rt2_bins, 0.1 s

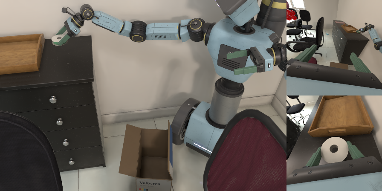R 476 -816 881, 68 -44 -59, -55 -84 -1, 77. L 396 83 1042, 55 -80 -24, -83 -54 -12, 110. Camera 1259 288 1614, -61 -43 -66, -58 82 0

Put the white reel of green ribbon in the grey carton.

0 130 132 130 128 129 129 83 128 128 128 128 128 128 0
